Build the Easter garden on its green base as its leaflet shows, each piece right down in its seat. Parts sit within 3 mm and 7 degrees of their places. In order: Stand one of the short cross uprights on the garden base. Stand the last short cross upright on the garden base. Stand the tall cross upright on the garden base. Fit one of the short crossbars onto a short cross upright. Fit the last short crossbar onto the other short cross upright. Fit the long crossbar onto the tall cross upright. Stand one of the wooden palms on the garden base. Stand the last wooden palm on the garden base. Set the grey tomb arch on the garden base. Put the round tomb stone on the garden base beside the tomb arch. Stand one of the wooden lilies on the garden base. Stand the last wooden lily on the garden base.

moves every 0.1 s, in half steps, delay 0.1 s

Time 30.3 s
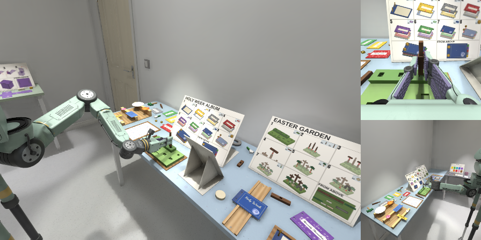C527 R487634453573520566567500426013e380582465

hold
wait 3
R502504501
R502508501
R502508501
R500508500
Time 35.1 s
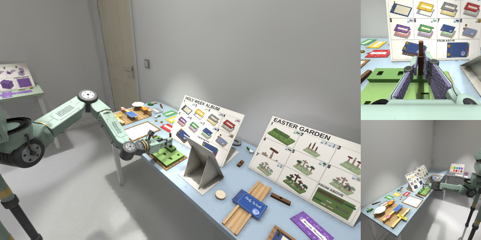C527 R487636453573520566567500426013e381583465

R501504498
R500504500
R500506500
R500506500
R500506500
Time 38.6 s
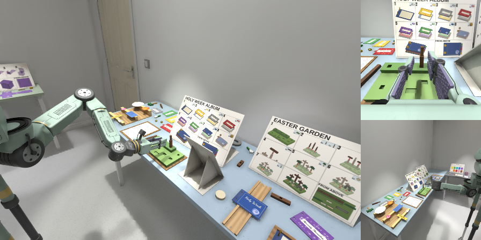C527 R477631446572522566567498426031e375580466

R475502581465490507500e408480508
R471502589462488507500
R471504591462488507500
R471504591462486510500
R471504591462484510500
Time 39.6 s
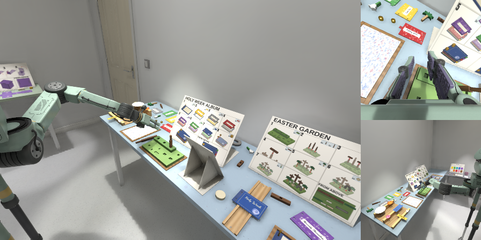C527 R462632491549570552586471458031e343572466

R489500531489492504500e503492497
R495502512495496503500e504494498
Re501496498
hold
hold
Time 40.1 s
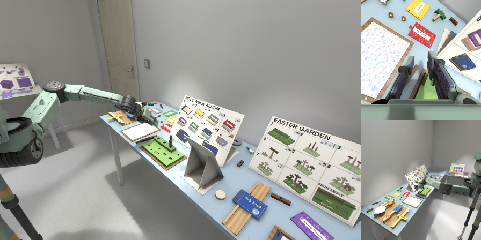C527 R460632497545575549589470465031e343572465

B503501500
B510505500
B520512500
B530519500
B540525500
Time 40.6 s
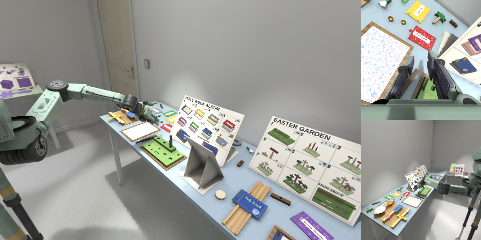C527 R462632502545575549589470465031e345571469

B548530500
B554533501
B558535501
B558535500
B558535500
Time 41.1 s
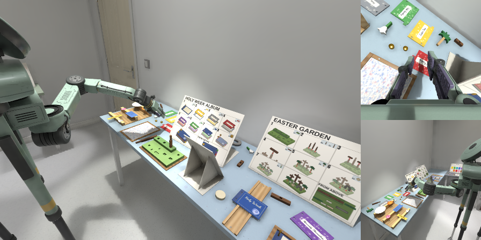C527 R470633532545575549589470465031e352571497

B555534500
B549530501
B542526500
B534521500
B525515500
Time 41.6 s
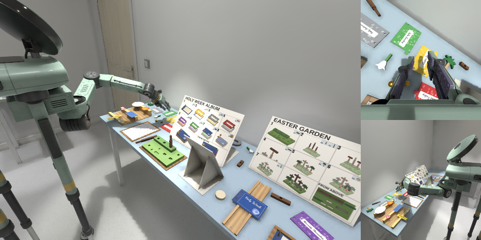C527 R479633563545575549589470465031e362571531

B515509500
hold
R500496497
hold
hold
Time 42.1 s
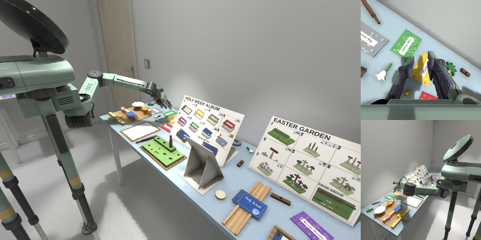C527 R480632567545575549589470465031e364571535

hold
hold
R495500512499496502500
R491500529498490506500e508516507
R484502552496482510500e515526510
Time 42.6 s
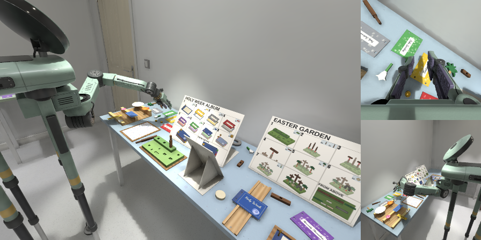C527 R479632569543576550590471467031e364571535

R478502574495476515500
R472504590496470517500
R468502594498466517500
R468502594501464517500
R470502596503466518500
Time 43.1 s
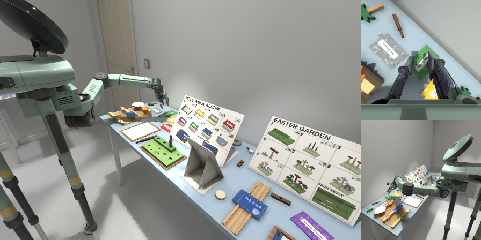C527 R473633589520581554598483490031e371575537

R469502597504466517500e565504498
R469502597507466517500e571506495
R471502591508466515500
R473508583509470514500
R478522565509478511500
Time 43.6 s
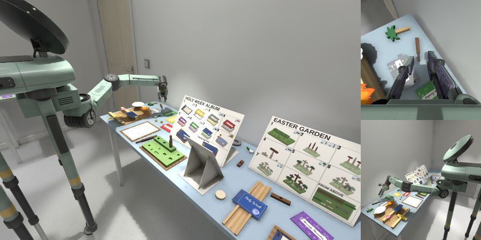C527 R464634615488580559597498522031e392579536

R486532544508488507500
R493532523505494504500
R498524511
R500514503
hold
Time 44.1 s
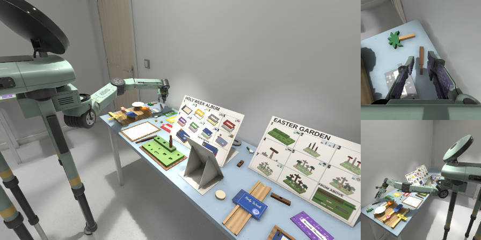C527 R462641621482578560596500528031e397584536

hold
hold
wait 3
R500514506500500500493
R501528511
R499538513498502499500
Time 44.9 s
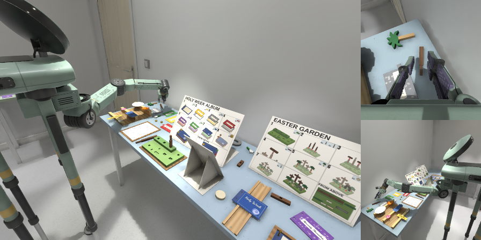C527 R462642622482578560596500528029e397585536

R498536511e502514501
R498530509
R500526503
R500522500
R500514500
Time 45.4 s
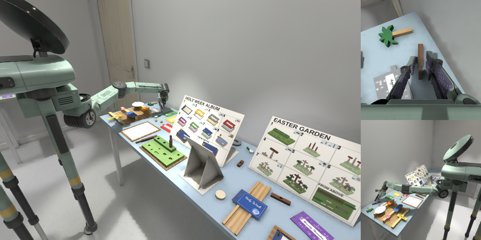C527 R462651624483578560596500527024e399590537

R500504500
hold
R500500500500500500475
R500500500
hold
hold
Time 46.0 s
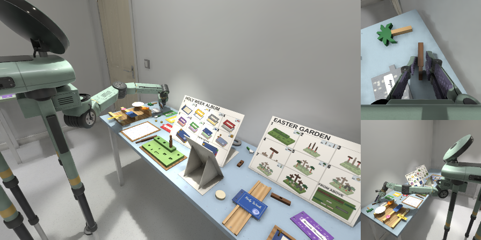C527 R462652624483578560596500527016e399591537

hold
hold
hold
hold
hold
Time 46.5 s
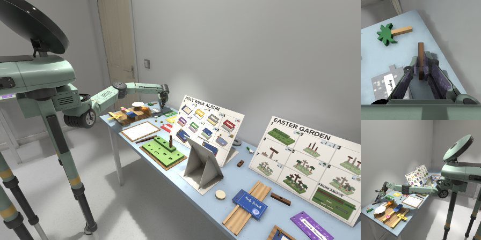C527 R462652624483578560596500527013e399591537

hold
R500488497
R501474496
R502452491
R502436489
R504430483500498497500
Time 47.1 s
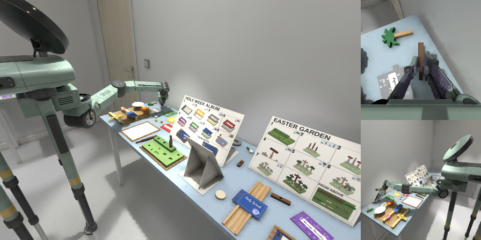C527 R463643622483578560596500527013e397586537

R506438478501494493500e488460495
R508456470500488484500e481464497
R509472463501484477500
R510486458501480472500
R510492455499478470500
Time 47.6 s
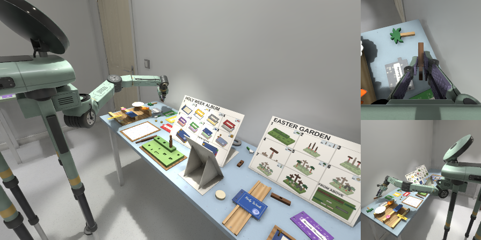C527 R464633615488579560593487535013e393579536

R511494454496476468500
R510494455498476466500
R510496455496476468500
R511496454498478469500e469494502
R511496454495478469500e470494501
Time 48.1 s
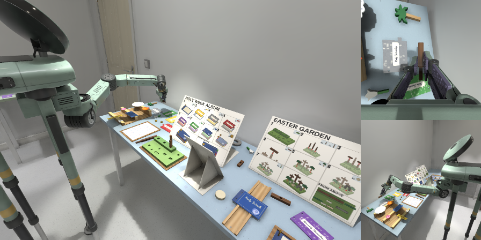C527 R467631602500582558574461555013e382577537

R510494455495476469500
R510494455493476468500
R510496455495476469500
R511494454494476471500
R511494454492476469500
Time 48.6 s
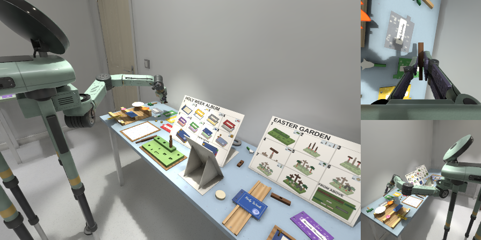C527 R469630592510582556550447569013e376577538

R511494454489478470500e477506502
R510496455489478470500e477506502
R511494454491476471500
R510494455491476471500
R511496457489478470500
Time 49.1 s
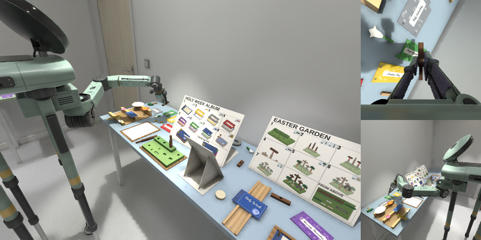C527 R473628578522582552515444581013e369580538

R512496455488478468500
R511494454488476471500
R511494454487476473500e486512501
R511494454485478471500e486514501
R511494454485478471500
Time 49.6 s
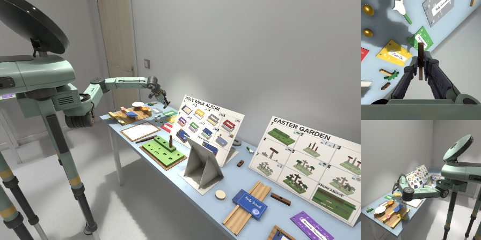C527 R475627568532580550487452587013e366584539

R509494453484476470500
R511494454485478471500
R511494457484480473500
R510494461484482476500
R506496471487486481500e494514500
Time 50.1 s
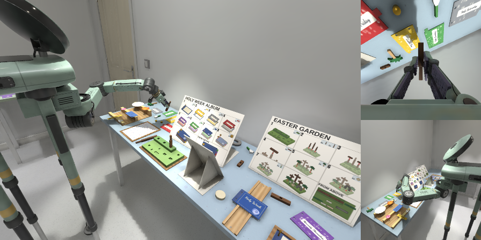C527 R478625556543577546460471587013e363590539

R504498480492490488500
R501500490
R501500496498498499500
hold
hold
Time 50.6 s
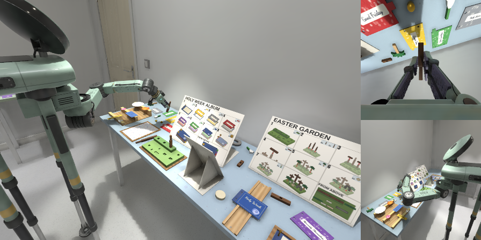C527 R479624552546576545452478585013e362592540

B499499500
B494497500
B485491500
B474485500
B464478500
B456474500
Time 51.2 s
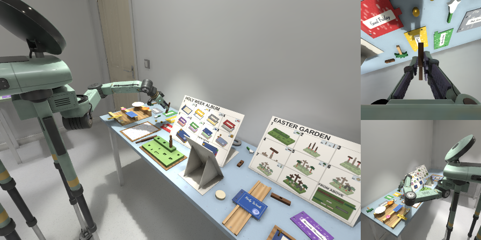C527 R476625545546576545452479585013e359592529

B450470500
B444467500
B441465500
B441465500
B444466500
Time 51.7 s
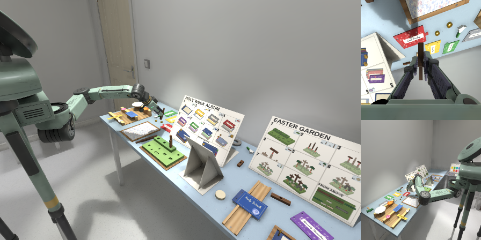C527 R467624514546576545452478585013e350592497

B448469500
B454473500
B460477500
B470482500
B481488500
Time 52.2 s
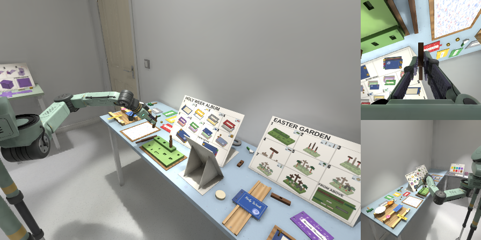C527 R459624488546576546452478585013e343592475

B492495500
hold
hold
R502500494498498496500 B499499500
R505496485499494492500
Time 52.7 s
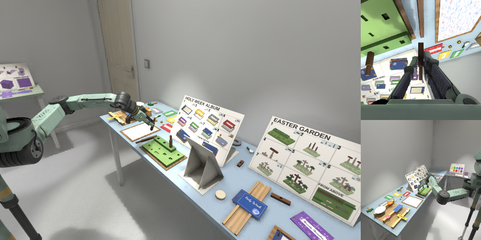C527 R458625483546576545452478585013e341592470

R505496476499488483500
R509496468497482476500
R511498462496480470500
R511498462496482470500
R514510472497486476500
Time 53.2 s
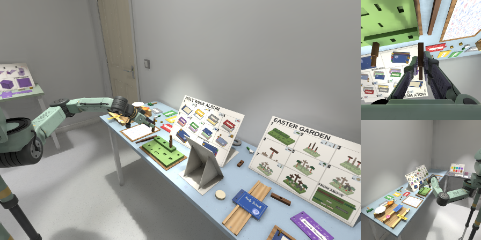C527 R460623475554568550438491578013e342599470

R517524486496490483500e513528501
R523536501498494490500e516526500
R522542511e510528501
R517536514e508522499
R511524509e506514500
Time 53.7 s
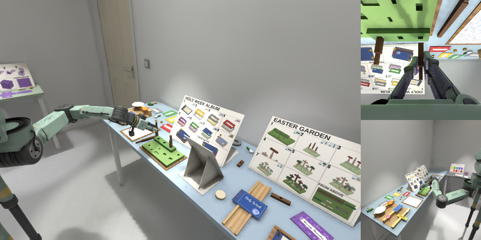C527 R464630473557563553433499574013e344605470

R505510504e503504500
Re500502500
R499500502
hold
hold
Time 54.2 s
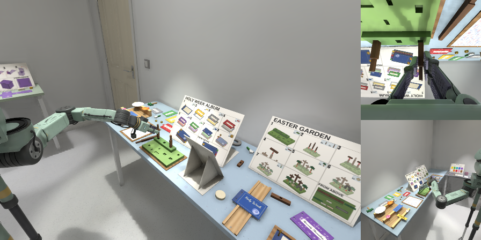C527 R465633475557563553433499574013e345607470

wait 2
R503504500
R503508500
R503508500
R501506498
R500506500
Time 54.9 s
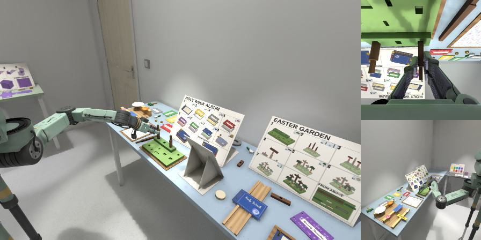C527 R466634475557563553433499574013e345608470

R500506500
R500506500
R500506500
R500506500
hold
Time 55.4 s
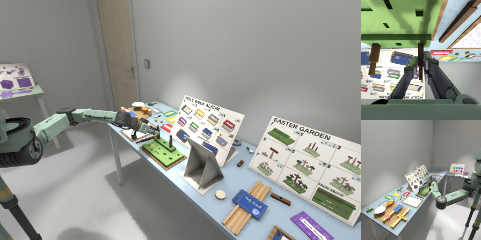C527 R466636475557563553433499574013e345609470

hold
R500504500
R500510500
R500512500
R500510500
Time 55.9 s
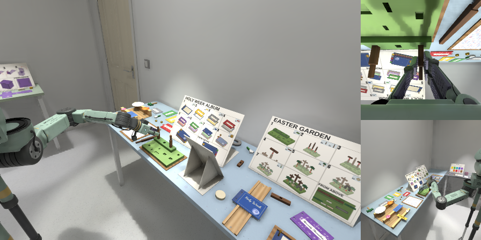C527 R466637475557563553433499574013e345609470

R500506500
R500504500
R500504500
hold
hold
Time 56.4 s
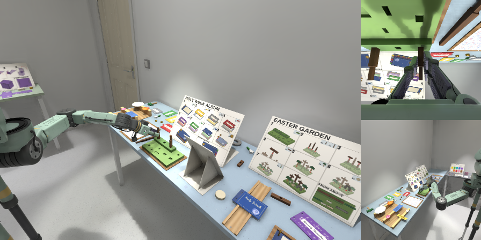C527 R466639475558562553433499574013e345610469

R500502500500500500511
Re500496500
hold
hold
hold
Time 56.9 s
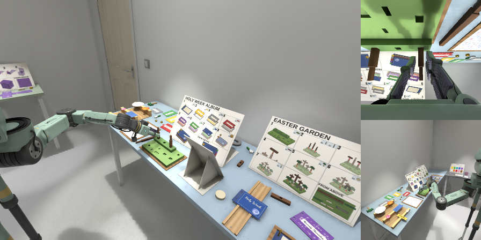C527 R466639475558562553433499574024e345610469

hold
R497500497
R492498493
R483490486
R473482476
R465470470500500500503e480482499
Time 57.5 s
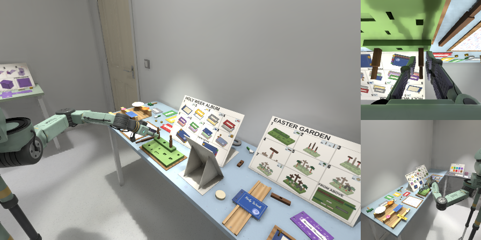C527 R464638472558562553433499574024e344610469

R462460467e480474499
R466462476497500503506e479470500
R472474492496500507500
R476490516494504516500
R473504540490506523500
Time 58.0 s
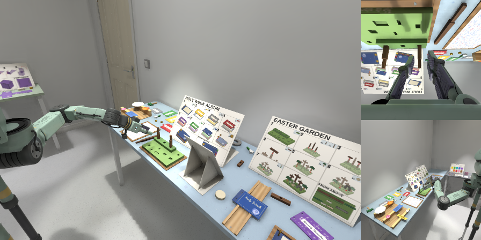C527 R455630467556565552433498574031e338605469

R470514562486510522500
R468520570484516515500e450502488
R472530566486518507500
R482538551492514501500
R492542533494508498500
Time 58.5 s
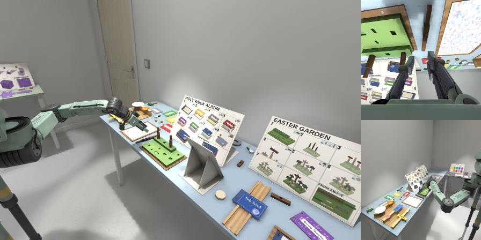C527 R448635482551577537443499582031e329603467

R500532516498504499500
R500520506
R503510500
hold
hold
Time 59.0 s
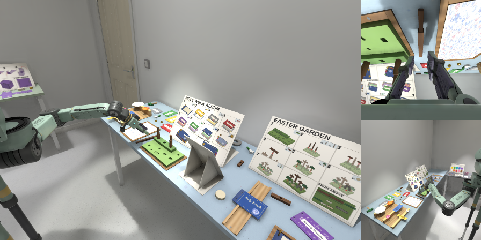C527 R448641485553577535445500584031e326609466

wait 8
R503514503500500500494
R508528507499502502500
R509536508
R508534507e504512501
R505532504e500510500
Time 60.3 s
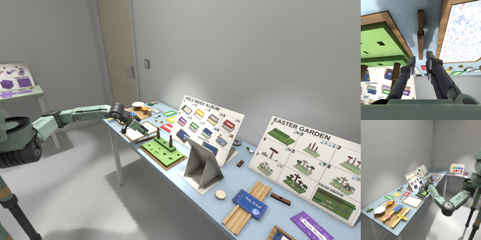C527 R449646487553578534446500584025e327612466

R502528501
R500518500
R500512500
R500506500
hold
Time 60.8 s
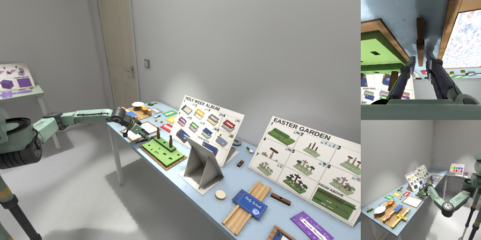C527 R450652487553578534446500584025e327614466

hold
R500500500500500500475
hold
hold
hold
hold
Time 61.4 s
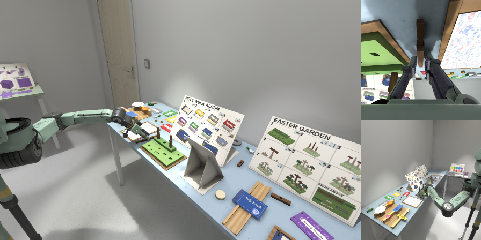C527 R450652487553578534446500584014e327614465

hold
hold
hold
hold
hold
R498488499
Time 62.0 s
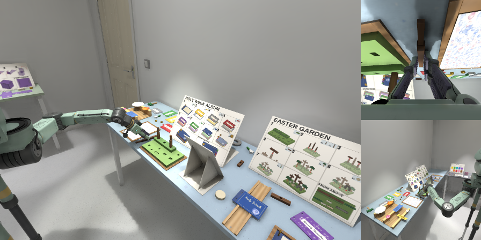C527 R450652487553578534446500584013e327614465

R495474496
R491450495
R490432494
R491418492503504503500e496448505
R492416491506506505500e502438504
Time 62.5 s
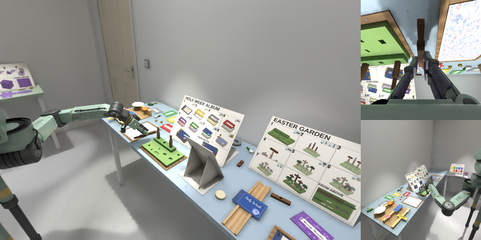C527 R448641486553578534446500584013e327610466

R499412492513512509500e509430505
R504408490521518516500e522424506
R508408491524520518500e529422504
R509406492525522519500e530418499
R509412492527522521500e528420495
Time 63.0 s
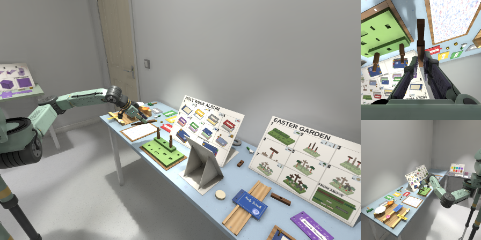C527 R448615483548578540461478589013e331588467

R511414491527524521500e528426492
R511434491525524519500e523442491
R510456488522526517500e517462493
R510482488522530517500e510476495
R510500488520530517500
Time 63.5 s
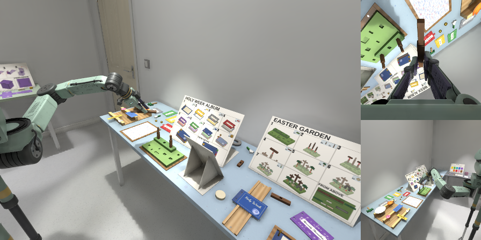C527 R451600480545576546488454588013e336574465

R512512489520532517500
R512512489521530516500
R512510489521530516500
R512510486521530516500
R512512486521532516500
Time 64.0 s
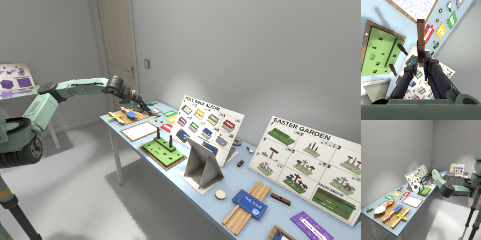C527 R454603478547575548516440578013e338573465

R512512486521530516500e503488497
R510510488520530517500
R510510488520530517500
R512510486521530516500
R512512486522530517500
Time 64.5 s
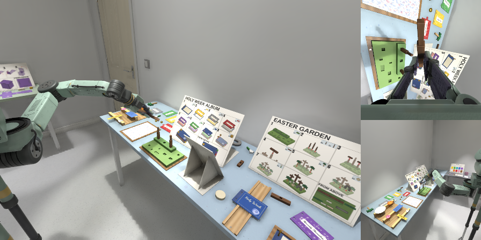C527 R457605474549573548545432558013e339571465

R510512488522530517500
R512510489522530517500
R513510488522530517500
R512512486522530517500e513516506
R512510486521528516500e512520508
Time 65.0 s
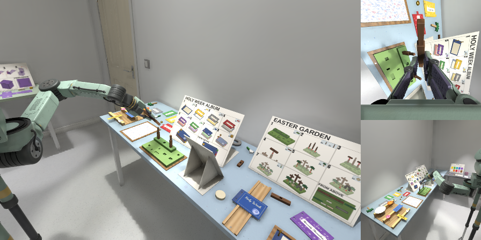C527 R460609471551570549569432526013e342570465

R510510488522528517500
R510510488524528518500
R510510488522528517500
R512512486522530517500e510498501
R513512488522528517500e513520509
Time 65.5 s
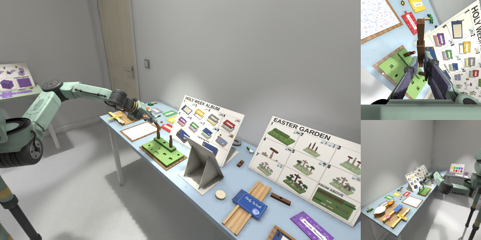C527 R463611468553569550580441497013e344570465

R512512489524528518500e515518507
R510512488524528518500
R510510488524528518500
R512510486522528517500
R512510486522526517500e515510505
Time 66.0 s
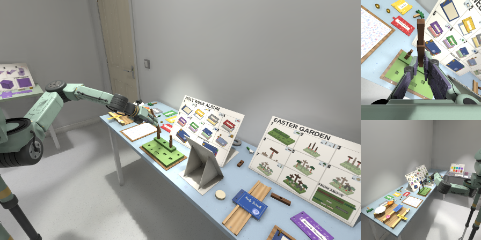C527 R466614465555567551584458465013e347571465

R510510488525526517500e516518506
R512512486525526517500
R512512489524526518500
R512510486524528518500e515492497
R512512489524526518500e516516506
